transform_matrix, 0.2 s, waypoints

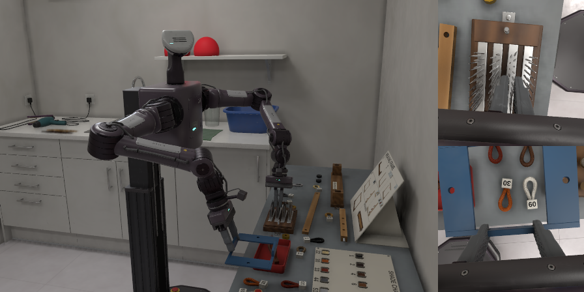R 382 -399 149, 34 0 -94, 0 -100 0, 59. L 461 86 85, 1 -25 -97, -100 0 -1, 7. Base. Camera 662 -1530 768, -26 93 -25, 96 27 -2
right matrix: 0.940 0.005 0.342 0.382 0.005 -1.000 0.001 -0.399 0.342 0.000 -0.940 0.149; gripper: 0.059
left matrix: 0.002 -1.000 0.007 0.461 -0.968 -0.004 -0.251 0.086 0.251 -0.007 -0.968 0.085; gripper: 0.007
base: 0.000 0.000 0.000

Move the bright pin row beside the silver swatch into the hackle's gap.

right matrix: 0.938 0.004 0.347 0.382 0.005 -1.000 0.000 -0.400 0.347 0.001 -0.938 0.149; gripper: 0.049
left matrix: 0.001 -1.000 0.009 0.461 -0.949 -0.004 -0.315 0.088 0.315 -0.009 -0.949 0.081; gripper: 0.000
